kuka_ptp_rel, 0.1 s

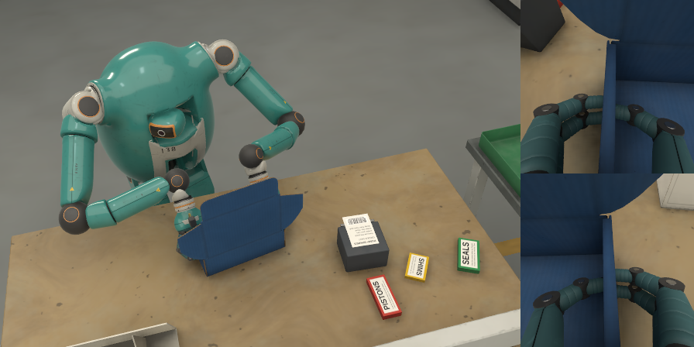R joints 58 43 -57 121 20 -98 172, 504 -140 875, 66 -13 -74, -16 -99 3, 4, tips 0 -9 129, 12 12 130, -12 12 130. L joints 50 33 -40 112 19 -87 139, 545 96 874, 65 -9 -75, -16 -99 -3, 4, tips 0 12 129, 12 -9 130, -12 -9 130. Torso joints 467. Base. Camera 1487 -505 2180, -62 37 -69, 55 83 -5

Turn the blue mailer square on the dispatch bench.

R: PTP_REL {A1 -0.81, A2 -0.43, A3 0.72, A4 -0.23, A5 -0.51, A6 -0.01, A7 -0.82}
R: GRIP(2.8)
R: SET_thumb({thumb_x 0.0, thumb_y -4.1, thumb_z 2.0})
R: SET_index({index_x 0.0, index_y 4.0, index_z 1.0})
R: SET_middle({middle_x 0.0, middle_y 4.0, middle_z 1.0})
L: PTP_REL {A1 -0.13, A2 -0.03, A3 -0.08, A4 -0.15, A5 -0.01, A6 0.16, A7 -0.01}
L: GRIP(2.7)
L: SET_thumb({thumb_x 0.0, thumb_y 4.0, thumb_z 1.0})
L: SET_index({index_x 0.0, index_y -4.0, index_z 1.0})
L: SET_middle({middle_x 0.0, middle_y -4.0, middle_z 1.0})
